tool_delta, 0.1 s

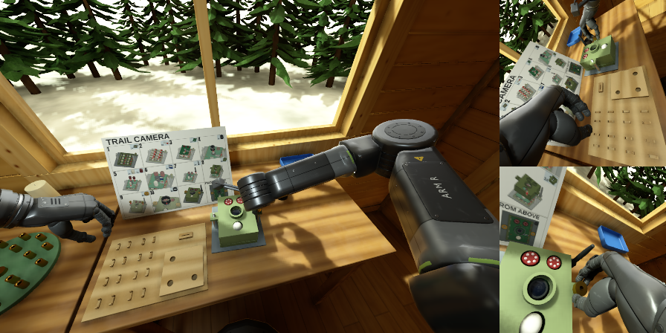R 30 480 354, -1 100 0, 29 0 96, 20, tips 15 27 124, 23 62 125, 6 63 125, -10 43 56, -22 42 51. L -362 394 210, -1 100 0, -73 -1 -68, 13, tips 15 -33 125, 24 -61 126, 7 -61 126, -10 -41 66, -22 -39 59. Base. Camera 565, 1 65 76, 100 -1 0

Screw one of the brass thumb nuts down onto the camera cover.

R500500500500499559485t502512497i499494498m500495498r500500500l501499500 L500500499500500500499t500500500m500500500r500500499l500500500
